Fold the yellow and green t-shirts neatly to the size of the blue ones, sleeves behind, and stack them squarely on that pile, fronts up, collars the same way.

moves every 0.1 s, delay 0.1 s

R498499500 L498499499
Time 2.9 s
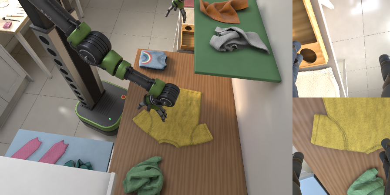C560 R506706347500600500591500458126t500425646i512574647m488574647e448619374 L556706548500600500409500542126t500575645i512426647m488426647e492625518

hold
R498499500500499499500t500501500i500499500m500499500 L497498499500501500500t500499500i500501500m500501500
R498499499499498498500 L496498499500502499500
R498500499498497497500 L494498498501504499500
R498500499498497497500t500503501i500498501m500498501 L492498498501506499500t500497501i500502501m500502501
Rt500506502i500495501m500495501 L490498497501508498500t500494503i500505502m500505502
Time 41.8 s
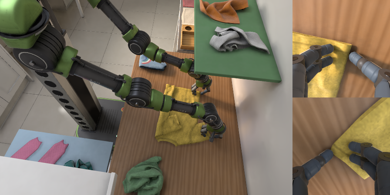C560 R588738328500600500409500542026t500478645i512520646m488521646e491653345 L585738398500600500599500488026t500522645i512479646m488479646e489667436

R495502501t500515495i500489497m500489497 L496502501t500498500
R494501502t500522491i500483494m500483494 L495502501t500497499i500503499m500503499
R494501502t500519491i500484494m500484494 L494502502t500491497i500508498m500508498
R494500503t500513494i500487496m500488496 L494502502t500497501i500503501m500503501
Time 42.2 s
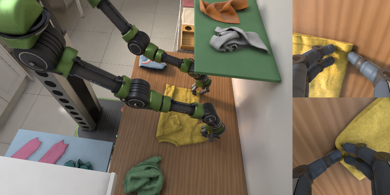C560 R587738328500600500409500542000t500495639i512508643m488509643e489655345 L584738398500600500599500488019t500519645i512482646m488482646e489668436

R495499503m500490497 L493501502t500499501i500502501m500502501
R494500503t500510496 L494501502t500500502i500501502m500501502
R494501502i500490496m500489496 L493502502t500497501i500503501m500503501
R494501502t500511495i500489496 L494502501t500496500i500503501m500503501
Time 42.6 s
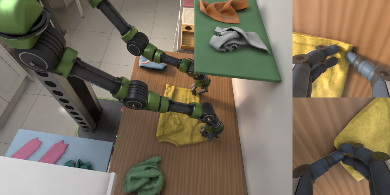C560 R586738328500600500409500542000t500496640i512507643m488507643e487658346 L583738399500600500599500488010t500515645i512488646m488488646e487670437

R494502502t500512494i500489495m500489495 L494503501t500495500i500503501m500503501
Ri500489495m500489495 L495503501t500495500i500503501m500503501
Ri500489495 Lt500495500i500503501m500504501
R497502501 Lt500495500i500504501m500504501
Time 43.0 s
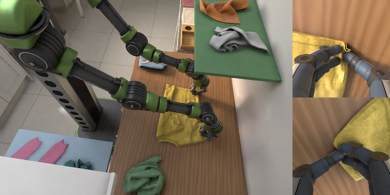C560 R585738329500600500409500542000t500496640i512506644m488507643e486660346 L581738399501600500599499488000t500510646i512493646m488493646e486671437

L498503501t500494500i500504501m500504501
Lt500494500i500505500m500505500
L498503501t500494497i500504498m500504498
Lt500484492i500512494m500512494
Lt500476486i500519490m500519490
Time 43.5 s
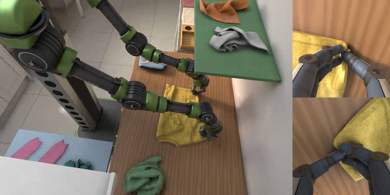C560 R585738329500600500409500542000t500496640i512506644m488507643e485660346 L581737399501600500599499488000t500508647i512495647m488495648e485671437

Lt500474484i500521489m500521489
hold
hold
Lt500477486m500516491
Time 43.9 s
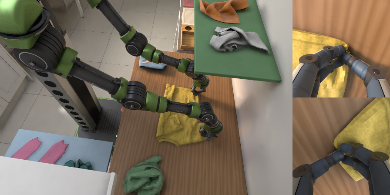C560 R585738329500600500409500542000t500496640i512506644m488507643e485660346 L581738399501600500599499488000t500504645i512498646m488500645e485671437

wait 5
R497500501 L498501502
R496497501 L498499502
R494493501 L497497502
R494489501 L497495502
R493486502 L496493502
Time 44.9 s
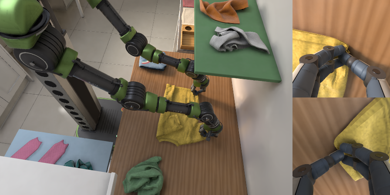C560 R584738329500600500409500542000t500496640i512506644m488507644e484662346 L581737399500600500599500488000t500504644i512498646m488500645e485672437

R493484502m500488495 L496492501t500479487
R493484502 L496491501
R493484502t500512494 L497491501i500516491
R494486501i500488495 L498492501
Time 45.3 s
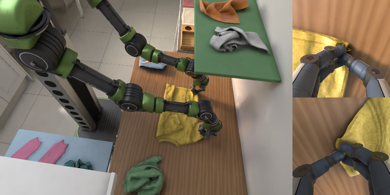C560 R582734329500600500409500542000t500496640i512506644m488507644e481666347 L580735399500600500599500488000t500502644i512500645m488500645e484673438

R495490501 L498494501
R497493501i500488494
Rt500512494m500487495
Rt500512494m500487494
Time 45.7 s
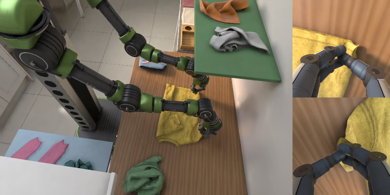C560 R581730330500600500409500542000t500497640i512503643m488507644e479667347 L580733399500600500599500488000t500502644i512500645m488500645e483673438

Lt500495497i500503498m500503498
Rt500512494
Lt500492496i500505497m500505497
Ri500490496m500486494 Lt500488494i500509496m500508496
Rt500512494 Lt500491496i500506497m500506497
R499499500i500490495 Lt500498499i500501500m500501500
Rt500513493i500489494 Lt500501500i500499500m500498500
Rm500485493 Li500499500
hold
Lt500499499
hold
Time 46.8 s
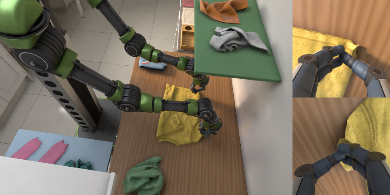C560 R581730330500600500409500542000t500498640i512502644m488506645e479667347 L580733399500600500599500488000t500504644i512497646m488497646e483673438

hold
Lt500499500m500501500
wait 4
L499499500
L500499500
L502499499t500502500i500498500m500498500
L504499499t500505501i500495501m500495501
L505498498t500513501i500487501m500486501
L505499498t500507501i500493501m500493501
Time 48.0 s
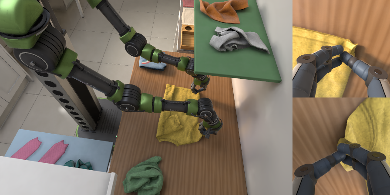C560 R581730330500600500409500542000t500498640i512502644m488506645e479667347 L581733399500600500599500488000t500507645i512494646m488494646e484672438

L504499498t500512500i500488500m500488500
L504499498500501500500t500504500i500495500m500495500
R499499501 L504499499t500510500i500490500m500490500
L503499499t500504500i500496500m500496500
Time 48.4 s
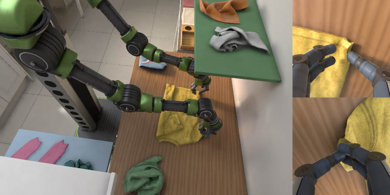C560 R581730330500600500409500542000t500498640i512502644m488506645e479667347 L582733398500600500599500488019t500518645i512483647m488483646e486671437

L502499500500500500500t500508500i500492500m500492500
L501499500t500503500i500496500m500496500
L500500500t500506500i500494500m500494500
R499499500 L500501500
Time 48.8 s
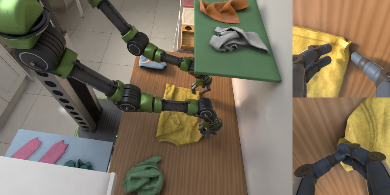C560 R581730330500600500409500542000t500498640i512502644m488506645e479667347 L583733398500600500599500488033t500526645i512476647m488476647e487669436

L499503500t500503500
L499505500
L499505501
L499504501
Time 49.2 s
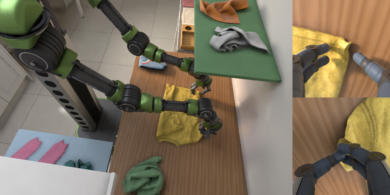C560 R581730330500600500409500542000t500498640i512502644m488506645e479667347 L583735397500600500599500488040t500529645i512472647m488472647e488669436

L499502501500500500500
hold
hold
hold
L499500501
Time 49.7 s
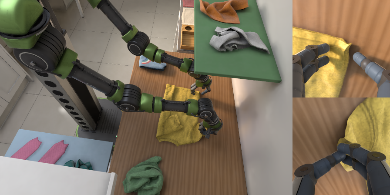C560 R581730329500600500409500542000t500498640i512502644m488506645e479667347 L584736398500600500599500488040t500529645i512472647m488472647e488669436

L499502501
L499505501
L499506501
L499506500
L499505500
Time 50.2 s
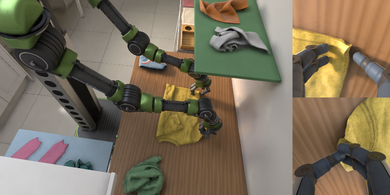C560 R581730329500600500409500542000t500498640i512502644m488506645e479667347 L584737398500600500599500488040t500529645i512472647m488472647e488668436

L498505501
L498504501
hold
L498503501
